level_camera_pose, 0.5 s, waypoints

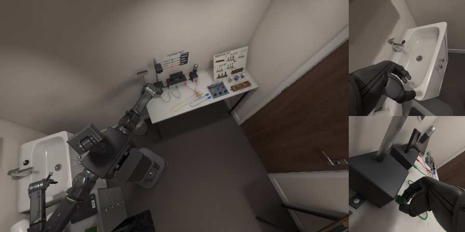R -151 1374 860, 2 100 1, 94 -2 33, 11, tips 12 26 105, 19 49 105, 6 50 105, -8 36 47, -18 35 43. L -866 1166 -27, 19 98 -3, 97 -19 -17, 26, tips 13 -20 104, 20 -59 105, 5 -59 105, -9 -34 56, -18 -33 50. Base. Camera 2239, 1 92 39, 100 -1 0
R462843465502600501594498533011t500500500i500500500m500500500r500500500l500500500 L284792243519598497597481483026t500500500i500500500m500500500r500500500l500500500 B500500500

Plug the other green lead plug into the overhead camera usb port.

R462843466501600503595498532000t503524490i498488496m499488494r500499500l501499501 Lt500501500
